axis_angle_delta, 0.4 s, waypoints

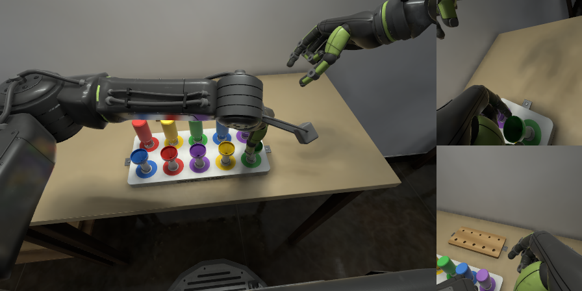R 455 -210 239, -8 58 -81, 100 1 -8, 37, tips 15 11 125, 15 82 125, 6 44 74, -10 40 66, -22 39 59. L 392 -128 86, -2 4 -100, -81 58 4, 27, tips 16 -17 125, 15 -73 126, 7 -45 63, -10 -42 56, -22 -42 51. Base. Camera 96 -10 486, 60 -6 -80, -10 -99 0

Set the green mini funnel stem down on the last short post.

right gripper: 3.7; thumb: 0.0 0.0 -0.1; index: 0.0 0.0 0.0; middle: 0.0 0.0 0.0; ring: 0.0 0.0 0.0; little: 0.0 0.0 0.0
left position: 0.0 1.6 6.7; gripper: 4.3; thumb: -0.1 0.9 0.0; index: 0.0 -1.3 0.0; middle: 0.0 0.1 1.0; ring: 0.0 0.1 0.6; little: 0.0 0.2 0.6
base: 0.0 0.0 0.0
